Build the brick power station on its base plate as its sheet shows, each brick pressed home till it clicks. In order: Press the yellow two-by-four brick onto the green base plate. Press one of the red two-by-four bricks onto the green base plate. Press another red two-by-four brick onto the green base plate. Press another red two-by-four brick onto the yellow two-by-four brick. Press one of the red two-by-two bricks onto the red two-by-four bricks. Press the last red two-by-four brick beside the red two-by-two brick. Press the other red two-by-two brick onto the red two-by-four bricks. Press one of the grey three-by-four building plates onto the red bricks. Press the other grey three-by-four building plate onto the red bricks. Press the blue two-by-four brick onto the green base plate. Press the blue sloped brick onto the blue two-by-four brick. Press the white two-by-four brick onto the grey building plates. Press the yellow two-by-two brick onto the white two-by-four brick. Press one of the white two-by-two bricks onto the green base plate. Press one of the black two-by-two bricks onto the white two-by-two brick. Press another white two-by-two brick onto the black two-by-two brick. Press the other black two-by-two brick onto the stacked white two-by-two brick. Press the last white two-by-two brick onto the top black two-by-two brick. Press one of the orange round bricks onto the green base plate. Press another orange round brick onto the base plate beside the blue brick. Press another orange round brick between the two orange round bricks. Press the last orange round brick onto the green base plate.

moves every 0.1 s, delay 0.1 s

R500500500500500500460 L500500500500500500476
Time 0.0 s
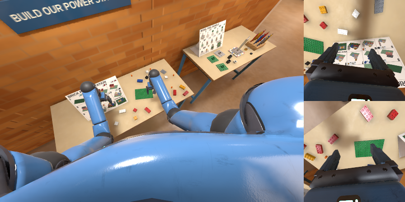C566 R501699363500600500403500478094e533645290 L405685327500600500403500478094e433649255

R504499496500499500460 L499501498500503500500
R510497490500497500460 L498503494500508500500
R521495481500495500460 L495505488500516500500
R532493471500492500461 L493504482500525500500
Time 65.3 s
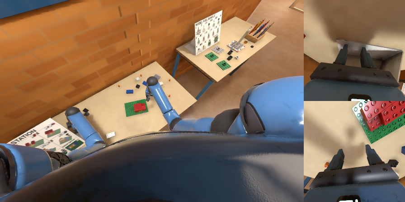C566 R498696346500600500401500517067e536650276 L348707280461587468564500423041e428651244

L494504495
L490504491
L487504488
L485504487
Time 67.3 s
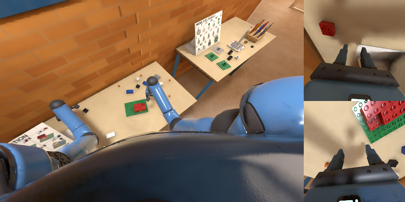C566 R498696346500600500401500517067e536650276 L336699298477596481563500422041e411643258

L487497539513500484500
L489499531512501485500
L493501520509501490500
L495501511506500494500
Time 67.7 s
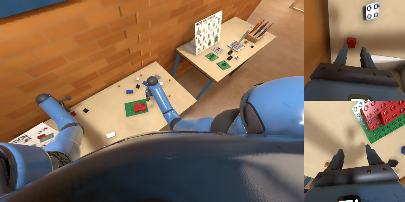C566 R498696346500600500401500517067e536650276 L332698312497600496563499422041e398634265

hold
L500500501
hold
hold
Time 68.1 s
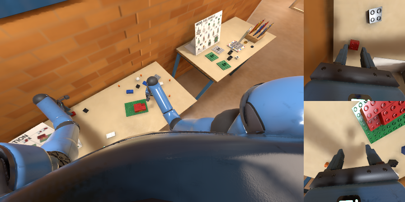C566 R498696346500600500401500517067e536650276 L331699314500600500563500422041e395631266

L501501497
L502504494
L502507495
L501509498
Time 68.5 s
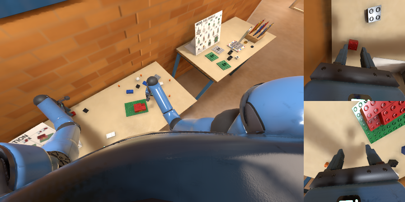C566 R498696346500600500401500517067e536650276 L332700312500600500563500422041e396632265

L501510499
L500509500
L500507500
L500504500500501500460
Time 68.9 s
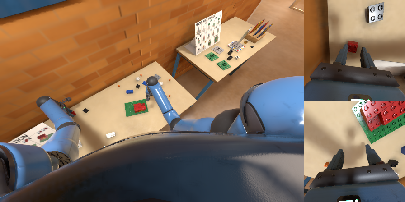C566 R498696346500600500401500517067e536650276 L332704312500600500563500422041e395632265

hold
hold
hold
hold
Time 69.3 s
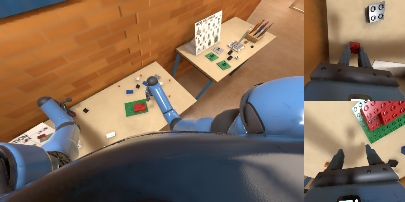C566 R498696346500600500401500517067e536650276 L332705312500600500562500422025e395631266

hold
R501500500 L500498500
R508498502 L500491500
R519496504 L502484500
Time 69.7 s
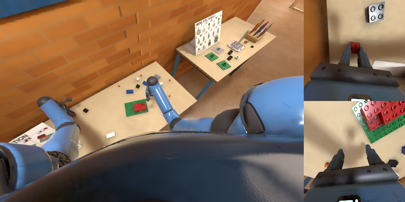C566 R499696346500600500401500517067e537650276 L332703312500600500562500422025e395632265

R534495507 L511480501
R547494510 L522480502500501500500
R552495511 L539485505500503500500
R553498511 L554490508500505500500
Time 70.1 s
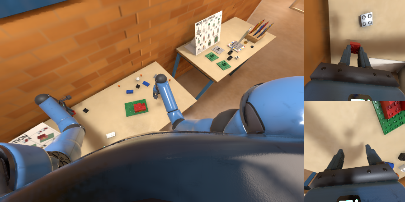C566 R515694350499600500401499517067e540651276 L338696313500600500561501421025e400635264

R553502512500500499500 L560493509500505499500
R551504512 L561493510499505499500
R543505510 L561494509499505499500
R534504507 L561495509500505499500
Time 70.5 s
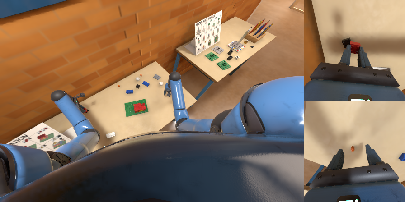C566 R539695355499600500401500517067e546651277 L368692317499600500554500416025e419646258

R522503505 L561495509500505499500
R512502503 L561495509500505499500
R505501501 L561496509500505499500
L561496509500505499500
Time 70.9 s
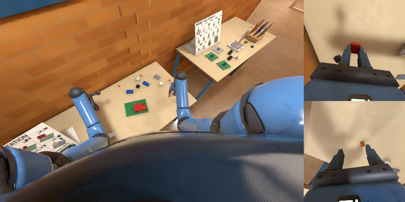C566 R546696357500600500401500517067e548650278 L394690321500600500547500412025e431650253

L561497509500505499500
L561497509500505499500
L561498509500505500500
L561499509500505500500
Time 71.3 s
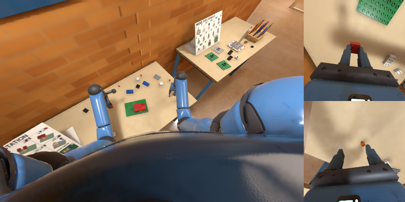C566 R546696357500600500401500517067e548650278 L417688325500600500541500409025e437651251

L561499509500505499500
L561500509500505499500
L561502509500505499500
L561503509500505499500
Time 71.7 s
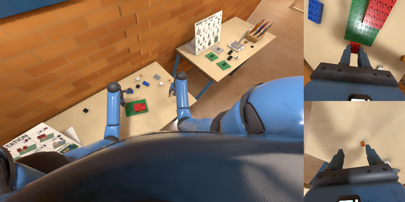C566 R546696357500600500401500517067e548650278 L447688329499600500533500406025e444651253

L561503510500505499500
L559504509500505499500
L551503508500504499500
L541503506500503499500
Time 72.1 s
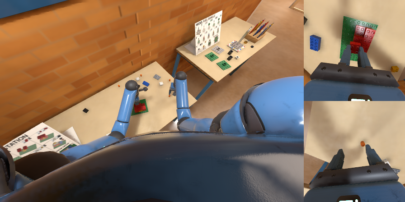C566 R546696357500600500401500517067e547650278 L470690333499600499527500404025e449649257

L527502504
L515502502501501500500
L506507501
L502513500
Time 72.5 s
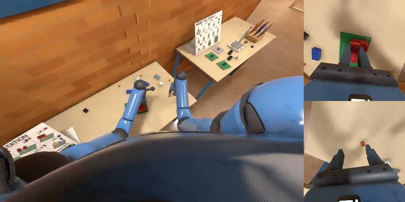C566 R546696357500600500401500517067e547650278 L480692335500600500525500403025e454648260

L500512500
L500509500
L500506500
L500503500
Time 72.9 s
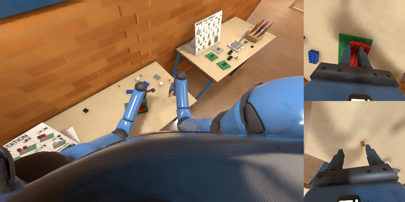C566 R546696357500600500401500517067e548650278 L480696335500600500525500403025e454648260

L500501500
hold
hold
L497500497500501500500
L494500494
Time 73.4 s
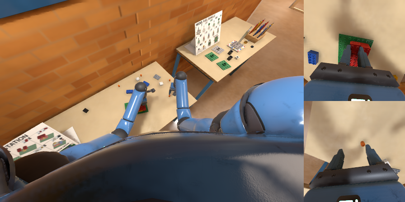C566 R546696357500600500401500517067e548650278 L480697335500600500525500403025e453648260

L495501496
hold
L500502500
L500503500
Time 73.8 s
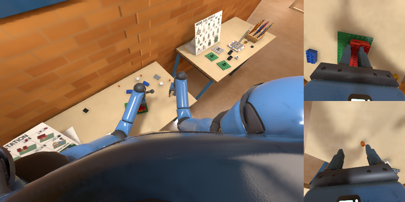C566 R546696357500600500401500517067e548650278 L478697333500600500524500403025e453648258

L500503499
L500503499
L500504499
hold
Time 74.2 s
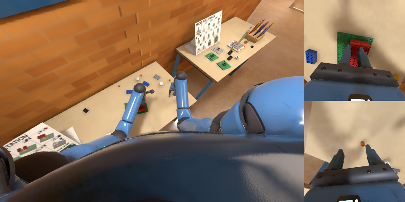C566 R546696357500600500401500517067e548650278 L478698333500600500524500403025e453648258

L500505499
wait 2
L500502499
L500500499500500500510
L500499499500500500507
hold
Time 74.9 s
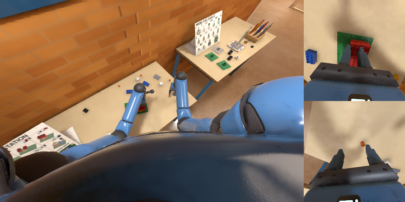C566 R546696357500600500401500517067e548650278 L478698333500600500524500403025e452648258

hold
hold
L500498500
L500496500
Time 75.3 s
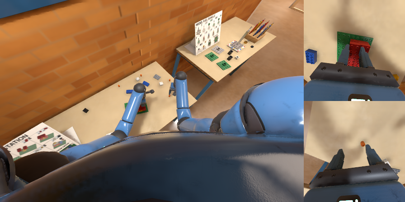C566 R546696357500600500401500517067e548650278 L478697333500600500524500403032e452649258

hold
L500498500
L500499500500500500481
hold
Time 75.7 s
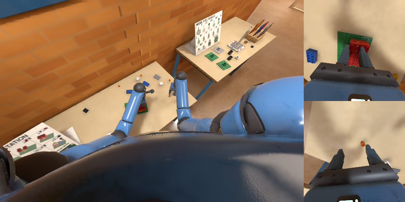C566 R546696357500600500401500517067e548650278 L478696333500600500524500403025e453648258

hold
hold
hold
L500502500
L500505500
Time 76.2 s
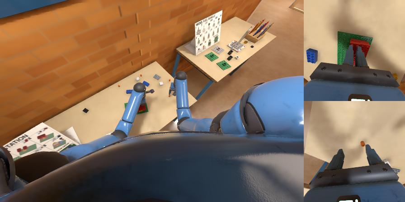C566 R546696357500600500401500517067e548650278 L478697333500600500524500403013e453648258

L500506500
L500507500
L500508500
L500508500
